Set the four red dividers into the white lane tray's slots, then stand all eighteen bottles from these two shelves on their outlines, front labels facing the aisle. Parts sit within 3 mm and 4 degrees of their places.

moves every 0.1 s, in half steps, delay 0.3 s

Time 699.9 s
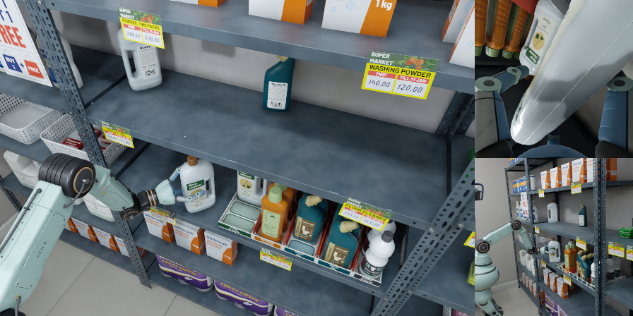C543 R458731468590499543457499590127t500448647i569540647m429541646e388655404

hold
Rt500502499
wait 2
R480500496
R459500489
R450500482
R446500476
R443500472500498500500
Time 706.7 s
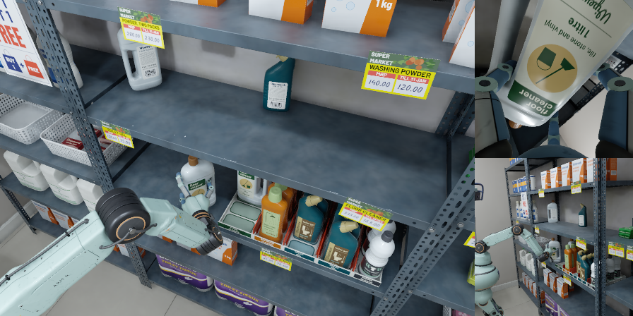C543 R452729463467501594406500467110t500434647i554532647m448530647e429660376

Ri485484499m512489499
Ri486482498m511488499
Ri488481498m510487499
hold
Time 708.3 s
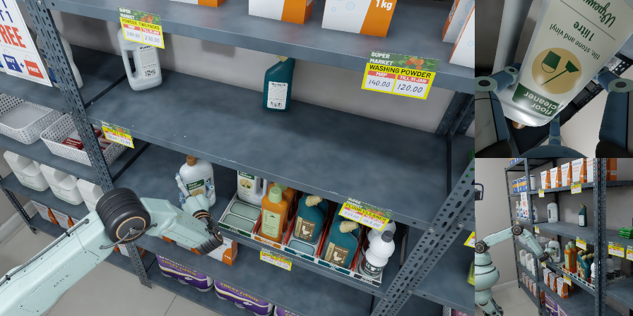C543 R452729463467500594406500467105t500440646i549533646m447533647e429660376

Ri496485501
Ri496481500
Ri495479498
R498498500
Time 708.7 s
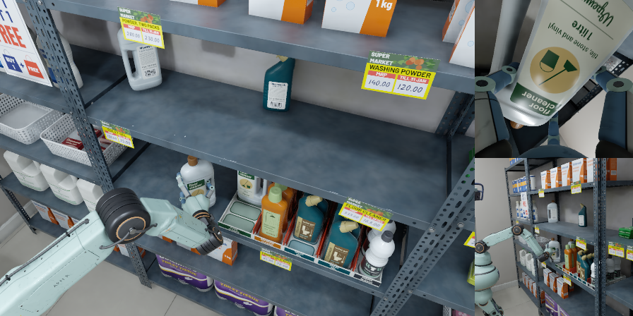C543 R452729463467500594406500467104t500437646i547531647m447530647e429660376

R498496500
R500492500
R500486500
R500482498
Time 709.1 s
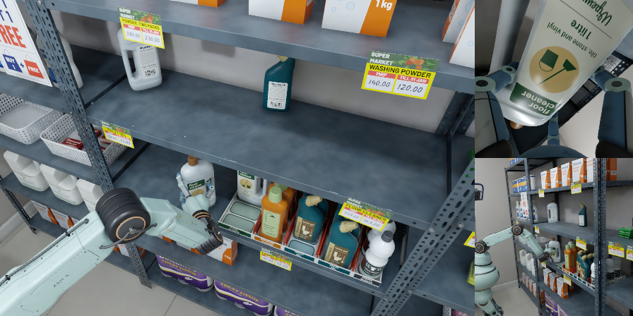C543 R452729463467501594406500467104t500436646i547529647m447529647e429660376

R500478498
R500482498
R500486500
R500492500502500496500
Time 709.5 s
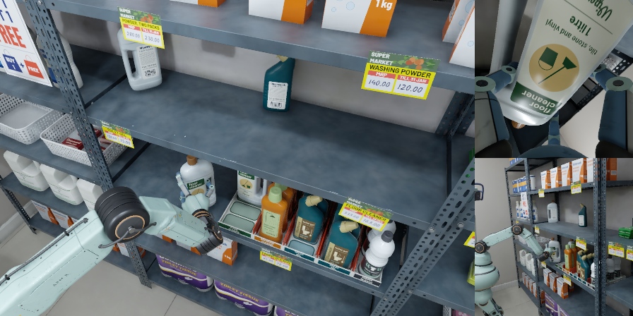C543 R452727463467501594406499467104t500436646i550528647m449530647e428658376

hold
hold
R498496498
hold
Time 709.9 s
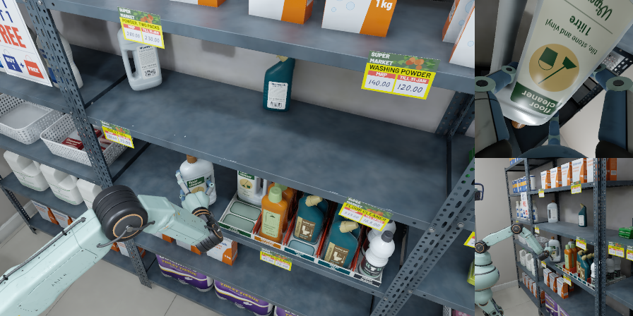C543 R452725463467501594406500467104t500436646i550528647m450530647e428657375

R504494496500504498500
R515488494500510498500
R527482489502518498500
R536476486502526498500
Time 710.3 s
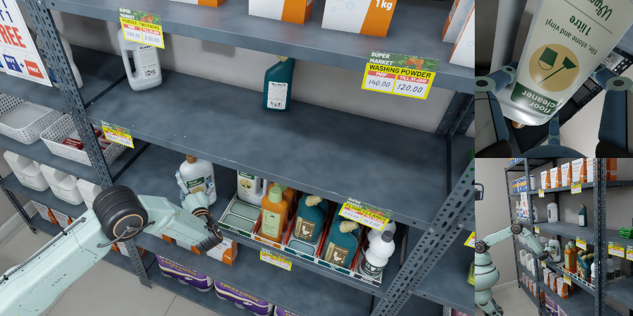C543 R452725463467500594406500467104t500436646i550528647m450531647e428657375

R542476484500532498500
R546478485500534500500
R546480485502534500500
R546482485502534498500
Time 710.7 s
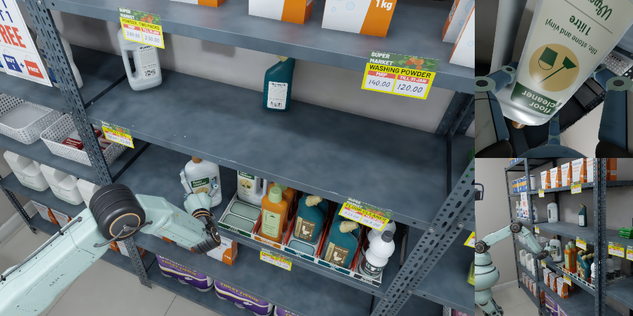C543 R458722461480500598402500480104t500436646i550528647m450531647e427653373

R548486485500534498500
R548486485500534500500
R546488485500534500500
R546488485500534498500
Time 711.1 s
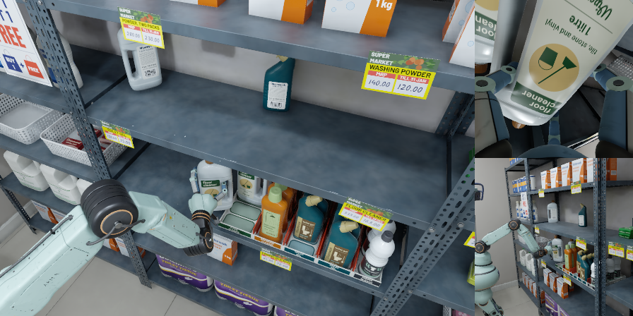C543 R469719458505499600400499505104t500436646i550528647m450531647e425647371

R546488485500532498500
R544490485500532500500
R537492490500526500500
R526496499500518498500
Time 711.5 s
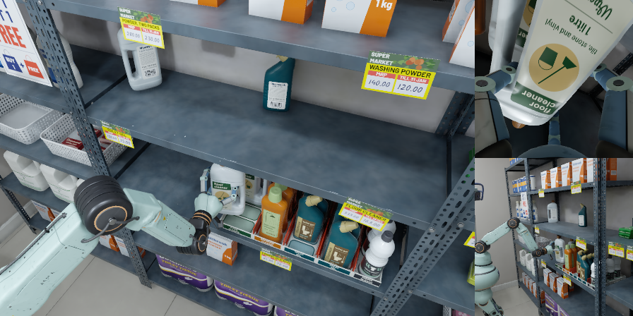C543 R481717455531499595405498531104t500436646i550528647m450531647e422644371

R521508514500512498500
R519524532
R516530538
R513526532
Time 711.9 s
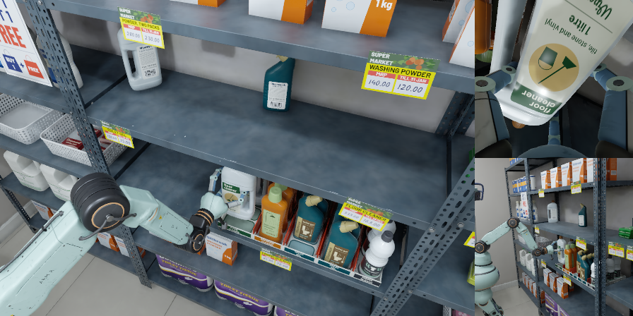C543 R490716452548499588412497548104t500436646i550528647m450531647e421643373

R506514519
R501502508
hold
hold
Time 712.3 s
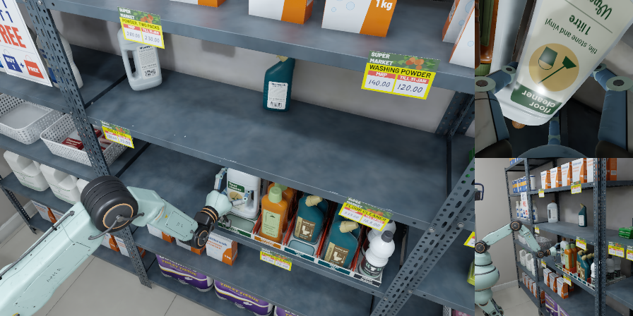C543 R494723460550499586414497550104t500436646i550528647m450531647e423651377

hold
hold
hold
hold
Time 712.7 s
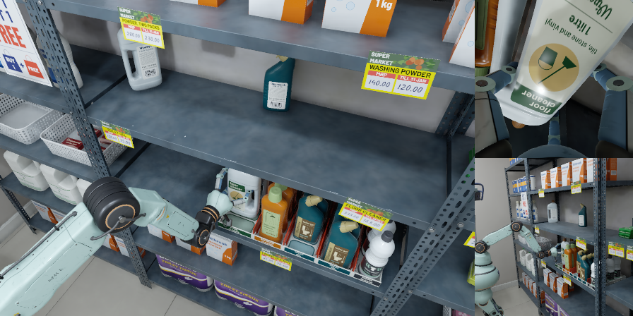C543 R494724461550499586414497550104t500436646i550528647m450531647e423653378

hold
hold
R498494498
hold
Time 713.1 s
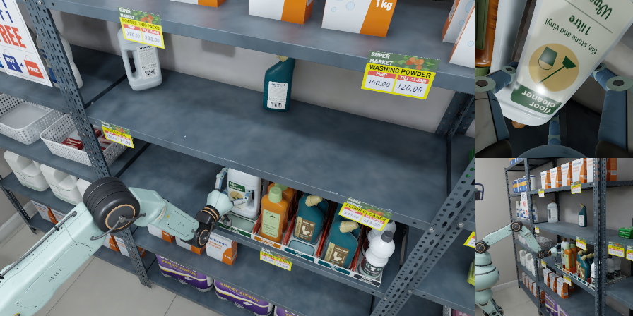C543 R494724461550499586414497550104t500436646i550528647m450531647e423653378

hold
R500494498
hold
hold
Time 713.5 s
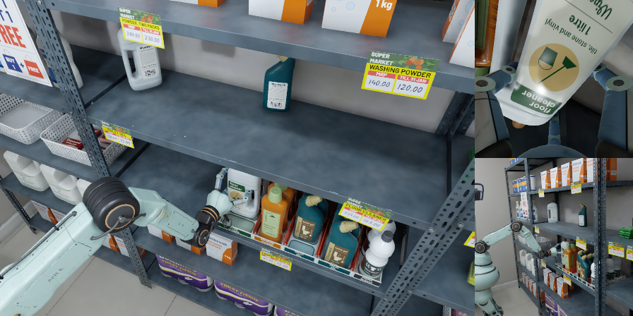C543 R494724461550499586414497550104t500436646i550528647m450531647e423652378

R502498504
R503502510
R505506513
R503506510
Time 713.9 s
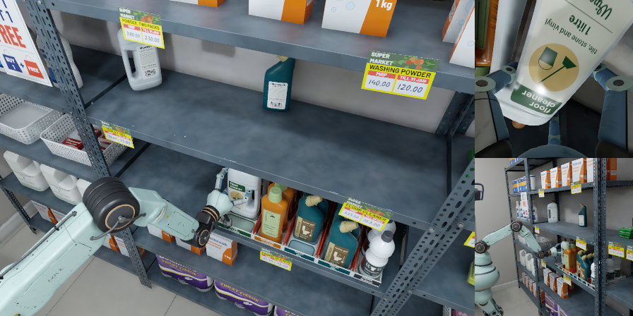C543 R494723461550499586414497550104t500436646i550528647m450531647e423652378

R501506506
R500506502
hold
hold
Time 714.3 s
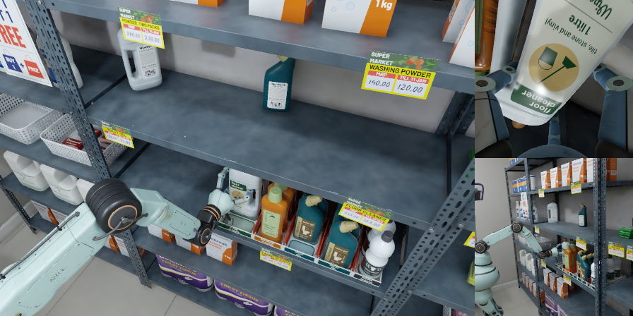C543 R495725463550499586414497550104t500436646i550528647m450531647e423655379

hold
hold
hold
hold
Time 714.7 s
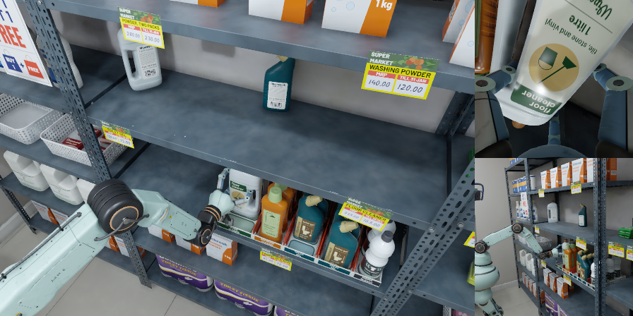C543 R496727464550499586414497550104t500436646i550528647m450531647e424656380

hold
R498502500500502500500t500511501i498500500m499497500
R498504500t500501500i500500501m499500500
R496504502t500498500i502501500m498501500
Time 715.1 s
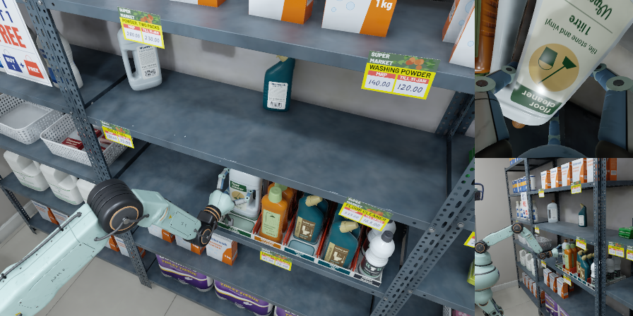C543 R496727464550499586414497550104t500436646i550528647m450531647e424656380

R494504503t500496500i504500500m496501500
Rt500492500i511505500m490504500
Rt500494501i511506500m491504500
Ri507505500
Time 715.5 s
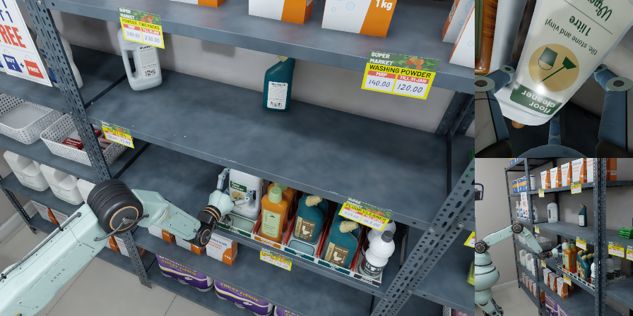C543 R496727464551499586414497551107t500434645i551530647m450532647e424657380

Rt500500501
Rt500501500
Rt500502500
R502502500t500502500
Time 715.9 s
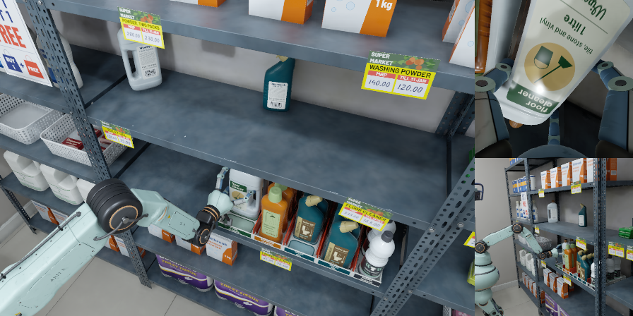C543 R495727464551499586414497551126t500426646i561535647m440536647e423657380

hold
Rt500501500
hold
hold
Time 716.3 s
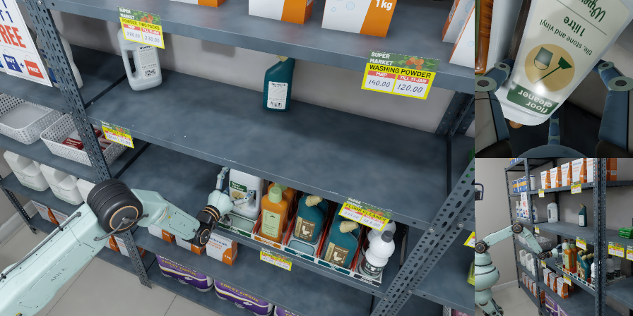C543 R495727464551499586414497551126t500428646i561535647m440536647e424657380

R493500487
R485500470
R479500457
R475498453502500502500
R474496459505500507500
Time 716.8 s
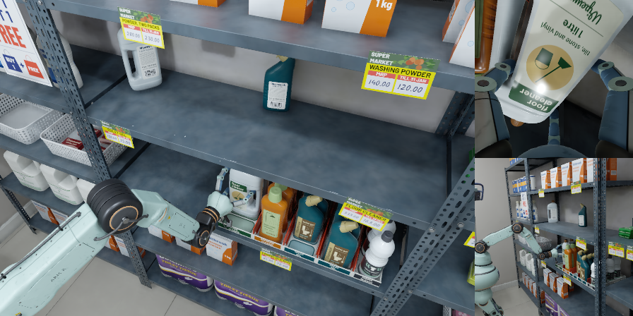C543 R494728462551500586414497551125t500429646i561535647m440536647e424656380

R475492467509502513500
R475486471512506519500
R471480475517508526500
R470476477519510528500
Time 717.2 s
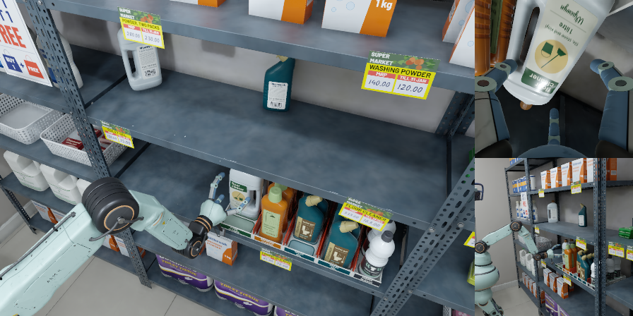C543 R488727452551499586414493551125t500429646i561535647m440536647e423652377

R470470479519512528500
R468466480519512526500
R468466482521512524500
R468466482521514524500
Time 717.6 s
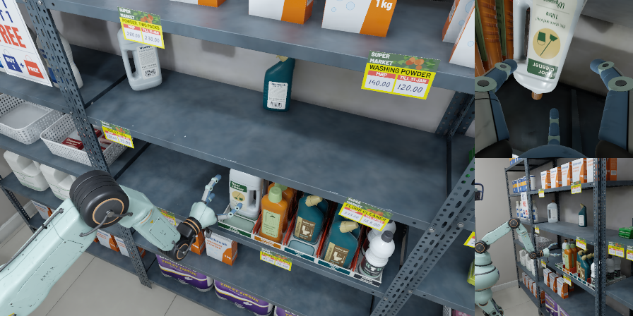C543 R482723447557499582422469554125t500429646i561535647m440536647e419645376

R468464482521516526500
R468464482521516524500
R468464482524514523500
R468464484524514523500
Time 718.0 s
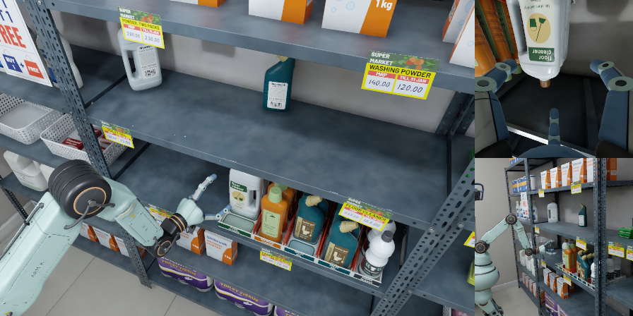C543 R475715442565499576436446555125t500429646i561535647m440536647e411636376

R468464484524514523500
R468464484526514521500
R469464485526516521500
R469464485526516521500
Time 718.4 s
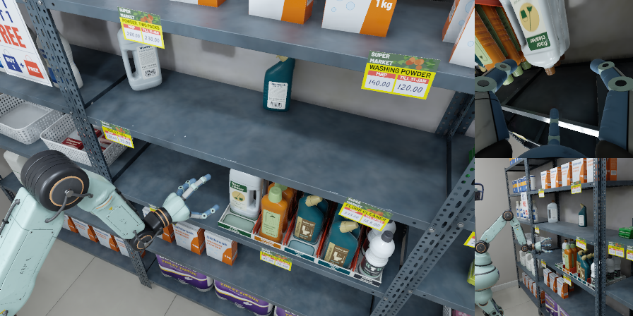C543 R468707438574499568454427550125t500429646i561535647m440536647e401628374

R469464485526514519500
R469464485526514517500
R469466485526514517500
R469466485528514517500
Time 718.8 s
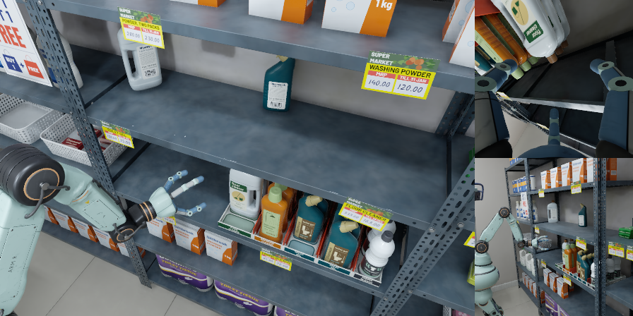C543 R461699435581499559472412537125t500429646i561535647m440536647e392620372

R469464485528514517500
R469466485529514515500
R470466483531514515500
R471466485531514515500
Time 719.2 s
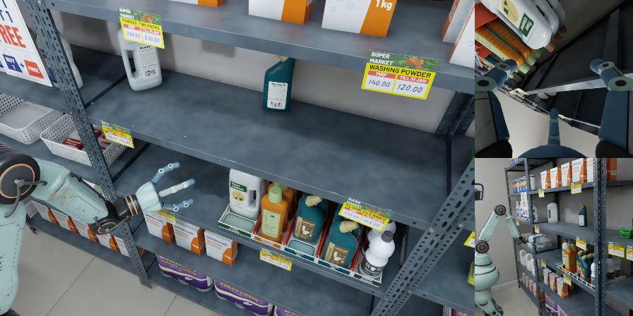C543 R455691431587499550488403520125t500429646i561535647m440536647e383615368

R471466485531514513500
R470466483531514511500
R470466481531514511500
R470466481531514511500
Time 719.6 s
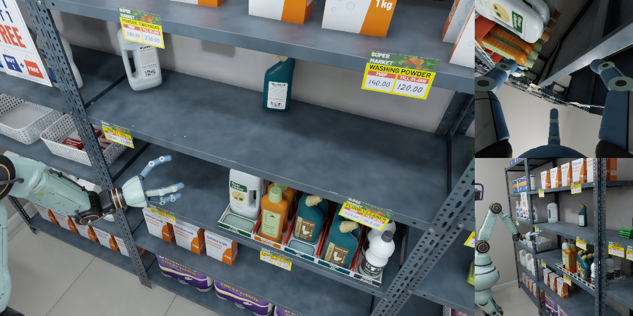C543 R448683427592499540501400497125t500429646i561535647m440536647e375610362

R470468481531512509500
R468468478531512509500
R468468476533512510500
R469468474533512508500
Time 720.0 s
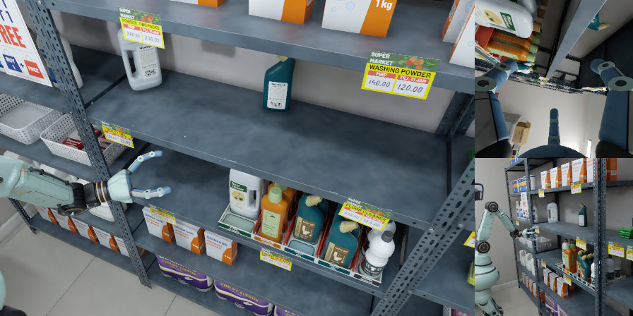C543 R441676422595499531508404473125t500429646i561535647m440536647e369606356

R469468474533512508500
R469468474534512506500
R469470472534512506500
R469470470534512506500
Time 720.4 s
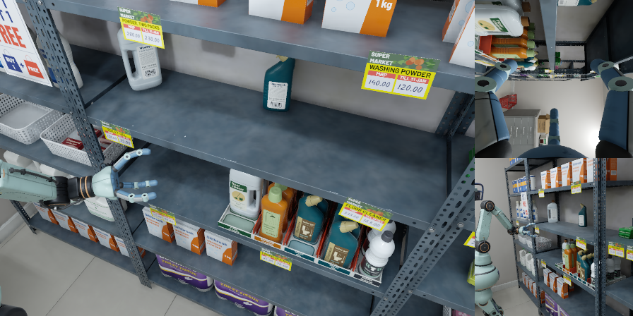C543 R434669417598499522511415449125t500429646i561535647m440536647e365604349

R467470468534510504500
R467470468534510504500
R467470468534510504500
R467472466534510502500
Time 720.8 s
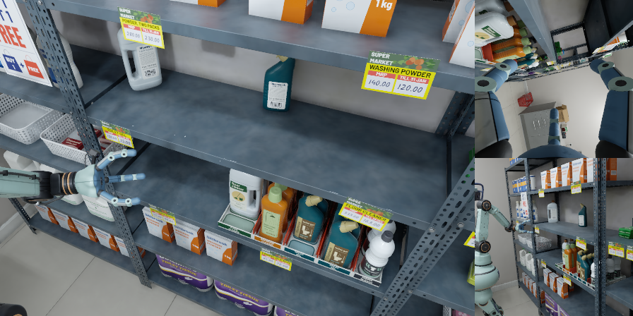C543 R427662410599500514510432428125t500429646i561535647m440536647e363602341

R469474466534510502500
R470472464534510502500
R468472462534510502500
R466474462534510500500
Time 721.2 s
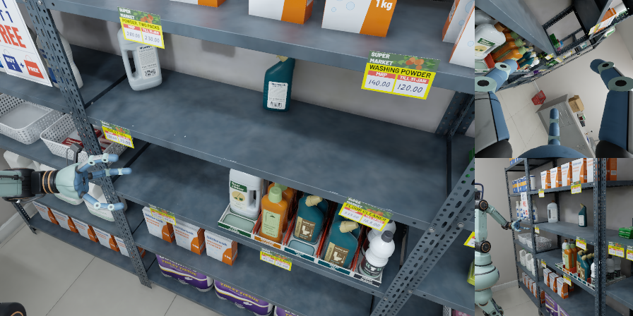C543 R420656402600499507505453412125t500429646i561535647m440536647e362601333

R468474462534510500500
R470476463532508500500
R470478463530508499500
R475482469524508499500
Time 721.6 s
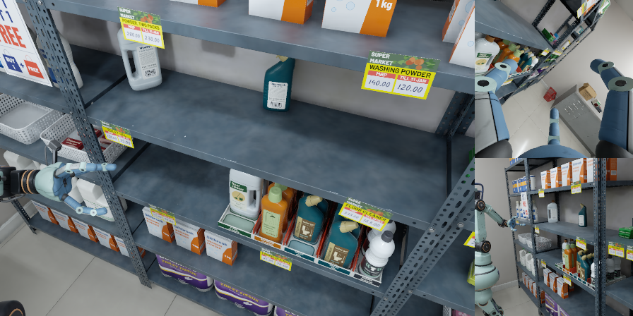C543 R412650394600500500500478402125t500429646i561535647m440536647e363600326

R484488480516506498500
R493494491
hold
R500500500500500500500
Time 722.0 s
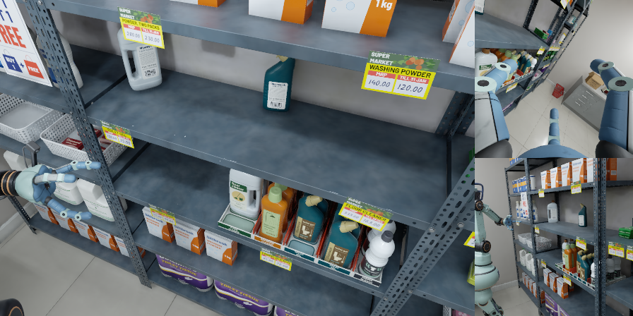C543 R407645386600500495495499400125t500429646i561535647m440536647e365600319

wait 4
R500498502
hold
hold
hold
B503499500
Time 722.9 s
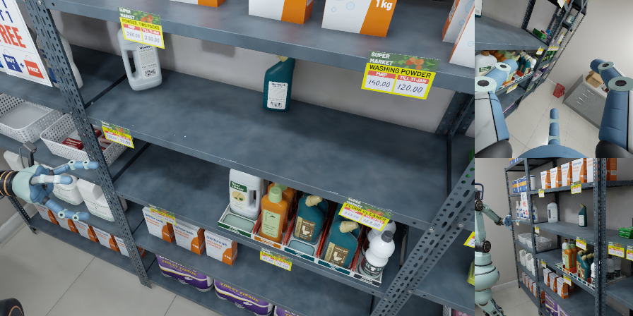C543 R406645386600500494494501400125t500429646i561535647m440536647e365600319

B513496500
B526492501
B539488501
R507504509 B549485501
B555483501
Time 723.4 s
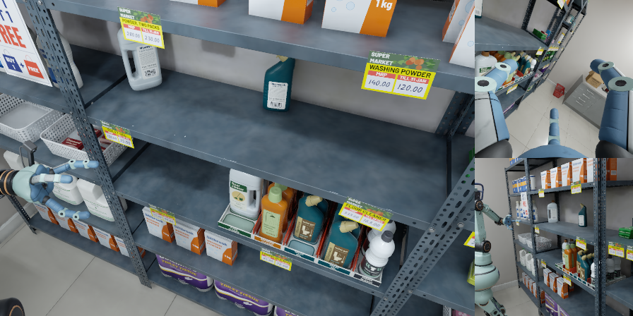C543 R407644386600499494494501400125t500429646i561535647m440536647e367600321

B556482502
B554483502
B548485501
B539488501
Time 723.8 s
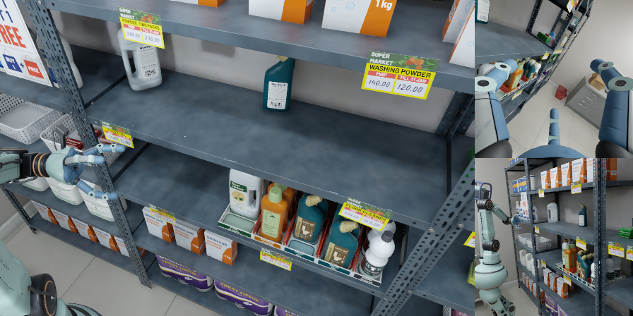C543 R421645403600500494494501400125t500429646i561535647m440536647e381600336

B527492501
B514496500
hold
hold
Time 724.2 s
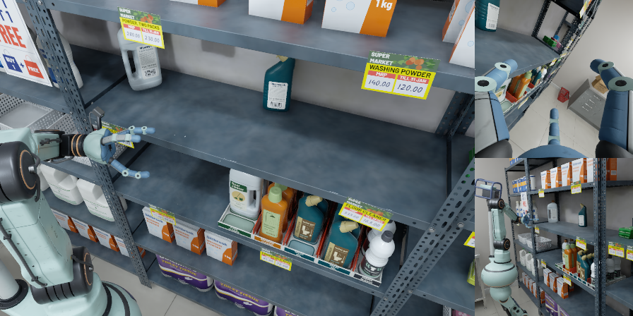C543 R437645421600500495495501400125t500429646i561535647m440536647e396600353

hold
hold
hold
hold
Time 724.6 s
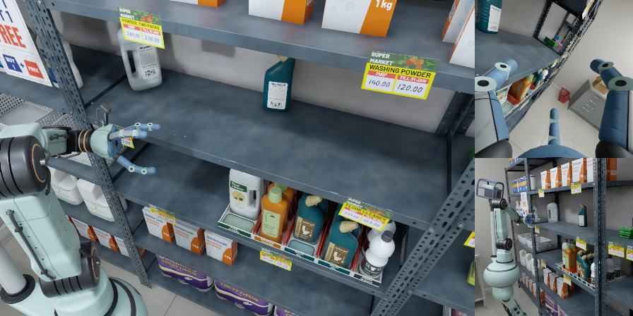C543 R438645423600500495495501400125t500429646i561535647m440536647e398600356

hold
hold
hold
R504500502t500501500m500499499
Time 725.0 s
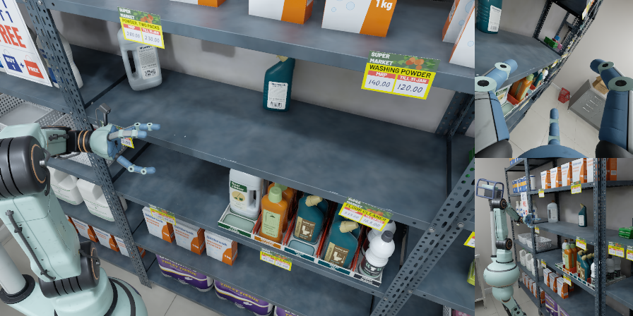C543 R438645423600500495495501400125t500429646i561535647m440536647e398600356

R516500516t500512500i491495499m509494499
R535500534
R553500552t500510500i491495499m504497500
R567500568m504498500
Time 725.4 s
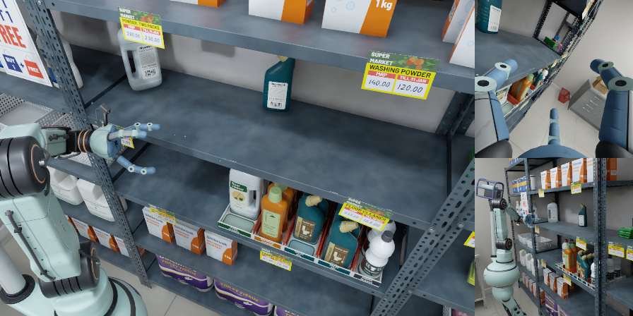C543 R439645423600500495495501400125t500429646i561535647m440536647e398600356

R573500572t500497501i494497501m507496501
R574500575t500509501i480488500m523487499
R576500577t500501500i500500501m501499500
R576500577i504502500
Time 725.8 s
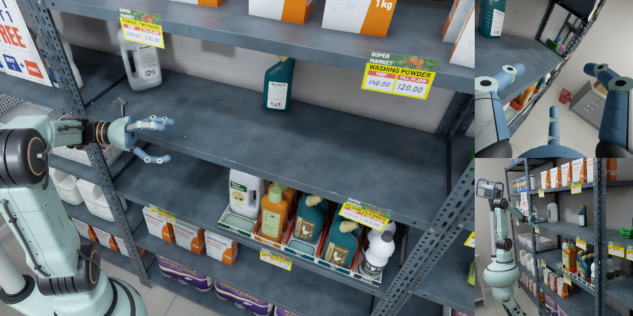C543 R449645434600500494494501400103t500442647i552530646m447531646e395600364

R574500575500500500500m489506500
R574500575
R576500577
R574500575
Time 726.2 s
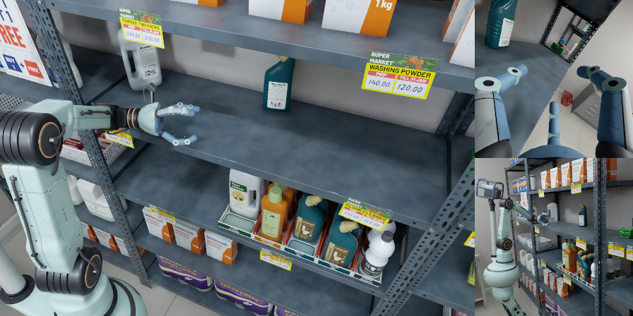C543 R466644450600500494494501400091t500444647i546526647m455526647e396602379

R576500577
R574500577
R572500574
R567500568
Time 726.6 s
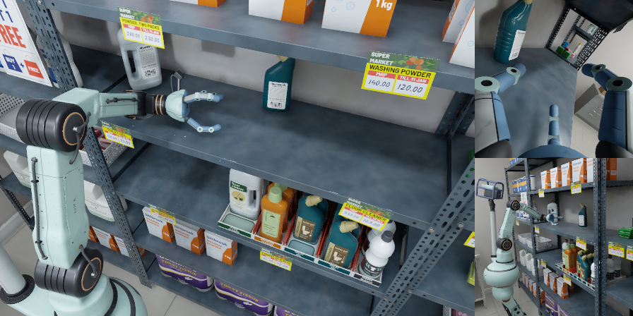C543 R483644466600500493493501400099t500442647i550529647m450529647e402607395

R553498552
R534498536
R516500518
R505500507
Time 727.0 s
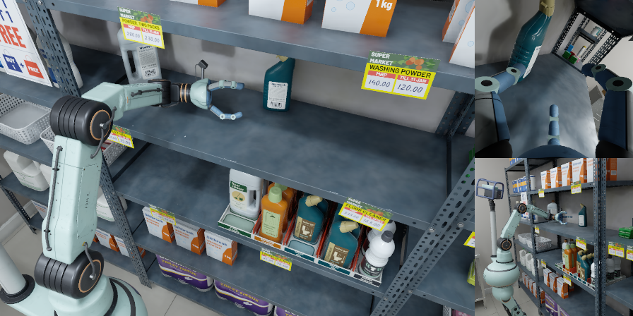C543 R499644482600500493493500400099t500442647i550529647m450529647e409616410

hold
hold
hold
hold
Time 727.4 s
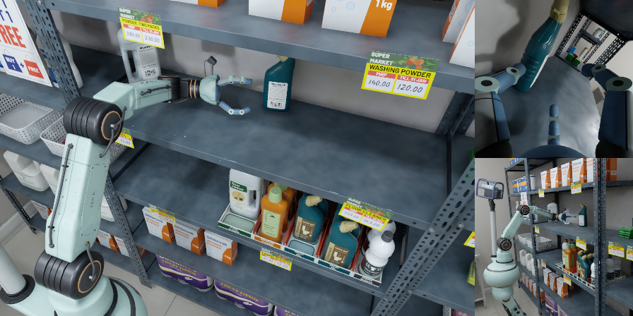C543 R504644487600499493493500400099t500442647i550529647m450529647e412619414

hold
R517502514
R533502530
R548504537500498500500
R555502534
R554500522
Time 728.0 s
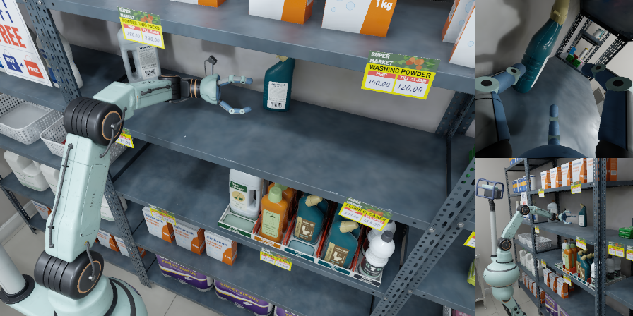C543 R505644488600499494494501400099t500442647i550529647m450529647e413620415

R551500508
R552500500
R553500498
R544500499
